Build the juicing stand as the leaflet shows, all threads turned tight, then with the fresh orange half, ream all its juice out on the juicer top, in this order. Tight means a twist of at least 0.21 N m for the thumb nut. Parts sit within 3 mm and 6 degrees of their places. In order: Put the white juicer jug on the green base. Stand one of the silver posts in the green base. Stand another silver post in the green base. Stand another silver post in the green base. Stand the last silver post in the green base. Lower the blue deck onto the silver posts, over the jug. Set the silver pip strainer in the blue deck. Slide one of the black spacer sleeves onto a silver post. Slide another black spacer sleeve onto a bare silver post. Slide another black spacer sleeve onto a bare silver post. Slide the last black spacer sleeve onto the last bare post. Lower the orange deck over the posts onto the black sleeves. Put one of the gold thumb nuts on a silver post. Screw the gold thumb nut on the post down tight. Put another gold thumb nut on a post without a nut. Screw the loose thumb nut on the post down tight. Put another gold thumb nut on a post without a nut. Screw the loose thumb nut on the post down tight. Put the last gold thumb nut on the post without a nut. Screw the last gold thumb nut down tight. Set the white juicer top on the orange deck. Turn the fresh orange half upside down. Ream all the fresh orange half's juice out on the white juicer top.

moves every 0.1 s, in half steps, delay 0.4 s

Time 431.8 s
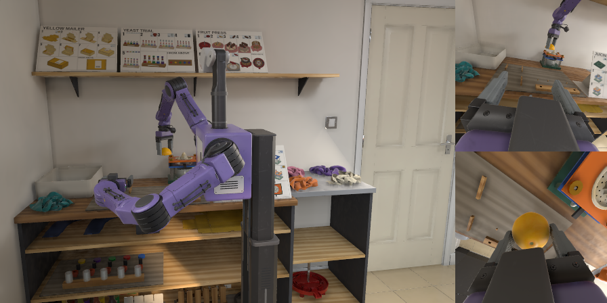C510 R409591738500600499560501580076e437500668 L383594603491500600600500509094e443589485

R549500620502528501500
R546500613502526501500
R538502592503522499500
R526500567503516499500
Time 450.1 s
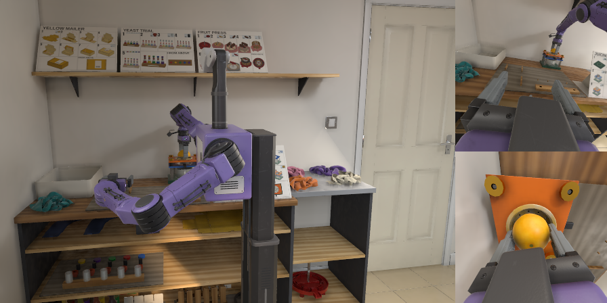C510 R428604784499600501541501409071e436532702 L383594603491500600600500509094e443589485

R502510494496406498500e501504503
R502512494496372498500
R502512496497364497500
R503514497498362499500
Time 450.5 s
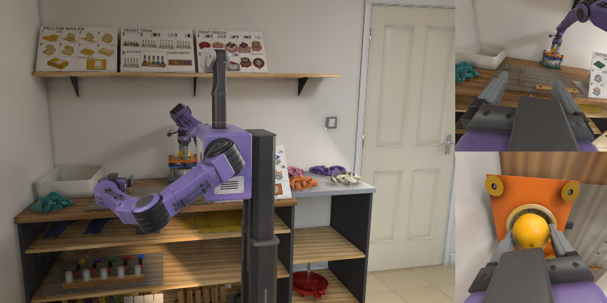C510 R428604784499600501542501409071e436532701 L383594603491500600600500509094e443589485

R501514498498362499500
R501514498496362498500
R501514498497370497500
R501514498496408498500e505504504
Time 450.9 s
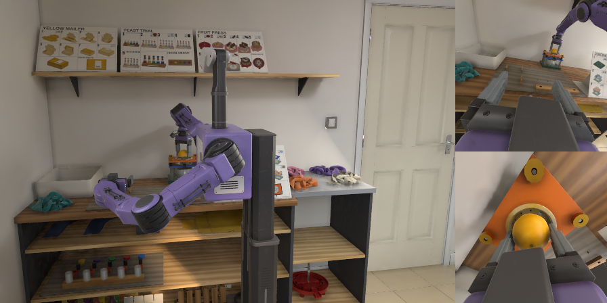C510 R428604784500600501592500461071e437532702 L383594603491500600600500509094e443589485

hold
R501514498497484501500
hold
hold
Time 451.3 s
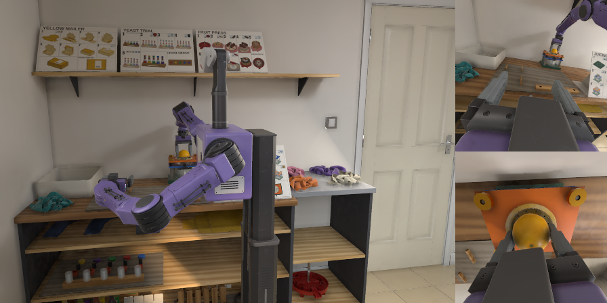C510 R429604784500600501592499539071e439530702 L383593603491500600600500509094e443589485

hold
R499514497498452499500
R499514497496406498500
R499514497496372498500
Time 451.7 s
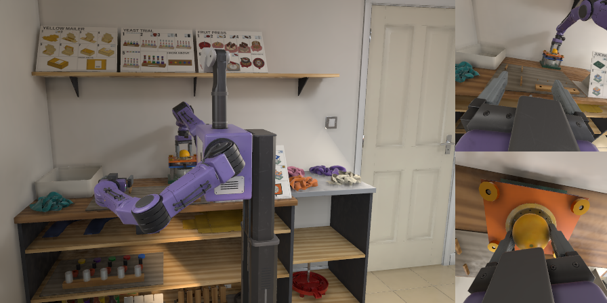C510 R429604783500600501587500550071e439530702 L383593603491500600600500509094e443589485

R499514497496364498500
R499514497498362499500
R499514497496362498500e514498504
R497514497496362498500
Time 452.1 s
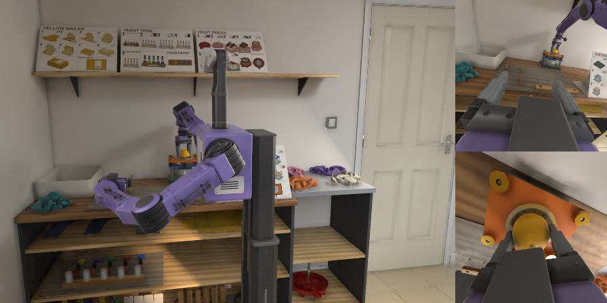C510 R429604784500600501565499576071e440530702 L383593603491500600600500509094e443589485

R500514496496370498500
R500514496496408500500
hold
R500514496498484499500
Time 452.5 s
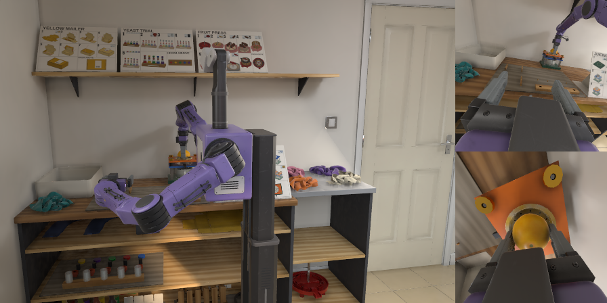C510 R429604784500600502489498599071e443528703 L383593603491500600600500509094e443589485

hold
hold
hold
R500514494497546501500
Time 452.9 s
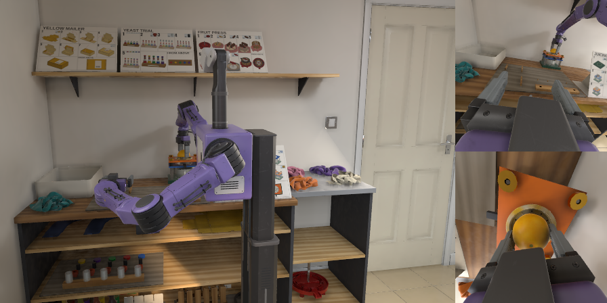C510 R428604784500600501442499582071e445527704 L383593603491500600600500509094e443589485

R500514494497592501500
R500514496497628501500
R502514494496636500500
R500514494496638500500
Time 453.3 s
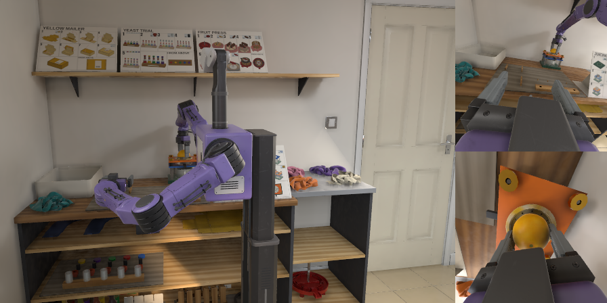C510 R428604784500600502441499581071e445527704 L383593603491500600600500509094e443589485

R500514494496638500500e481518499
R500514496496638500500e483520499
R500508500497630501500e486516498
R500502496499590502500
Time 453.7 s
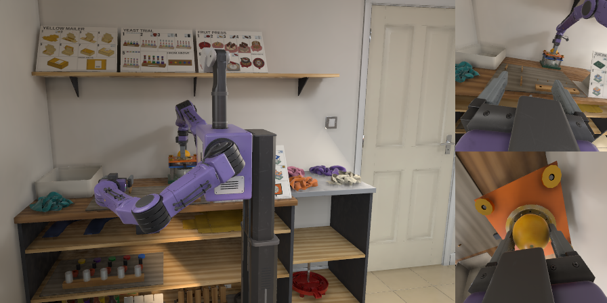C510 R428605784500600502512498599071e443528703 L383593603491500600600500509094e443589485

hold
R499502497500514500500
hold
hold
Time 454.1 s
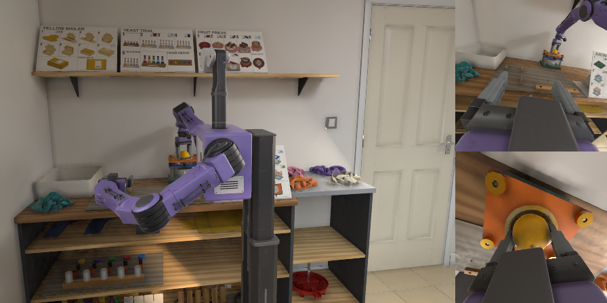C510 R428606784500600500580500560071e440531703 L383594604491500600600500509094e443589485

hold
R499504497
R499508497500508500500
R499510497500546500500
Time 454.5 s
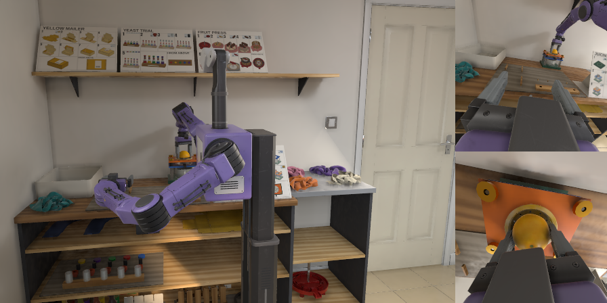C510 R429606784500600500586499550071e439531702 L383593603491500600600500509094e443589485

R499510497497590501500
R499512497497622501500
R502512496497634501500
R501514498497638501500
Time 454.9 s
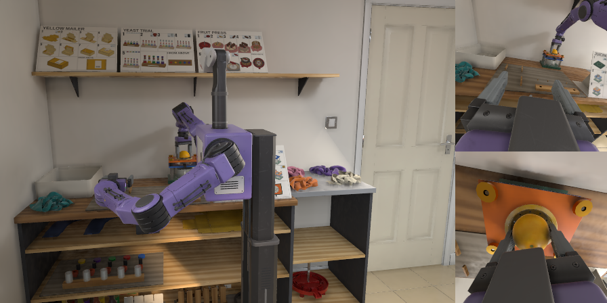C510 R429606784500600501588499548071e439531702 L383593603491500600600500509094e443589485

R502512496497638501500e487514499
R501514498497638501500
R502512496497638501500
R502514496497638501500
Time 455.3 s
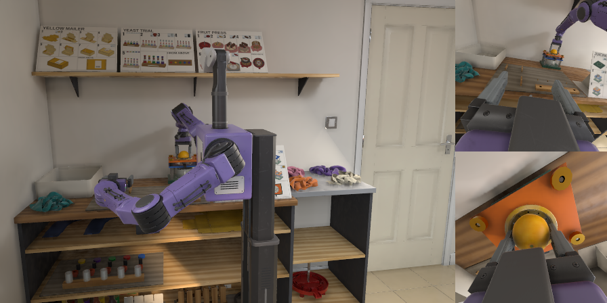C510 R428606784500600501598500479071e438532702 L383593603491500600600500509094e443589485

R502512496497624501500
R503514497496546498500
R502512494496458498500e501506503
R504514495496394498492e503504503
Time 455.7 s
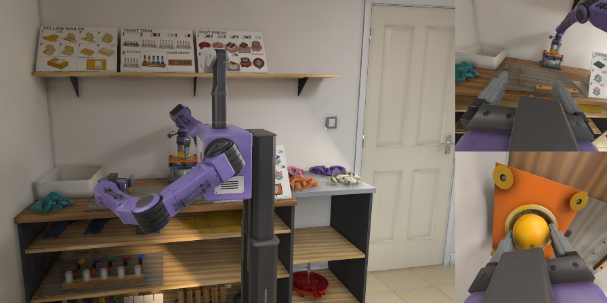C510 R428606784500600501559501419071e436533702 L383594603491500600600500509094e443589485

R500514494496368498500
R502512496496362498500
R502514496496362498500
R502512496496362498500
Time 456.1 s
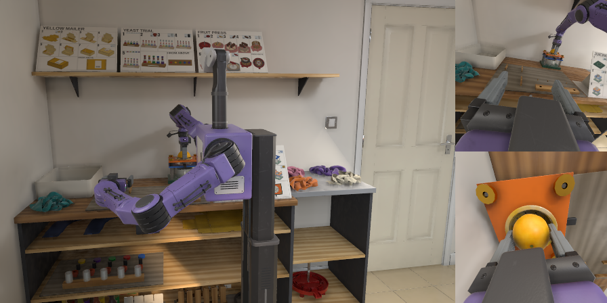C510 R428606784500600501526501403070e435534702 L383594603491500600600500509094e443589485

R503514497496362498500
R502512496496360498500e507498503
R501514498498362499500e507498503
R501512498498362499500e507498503
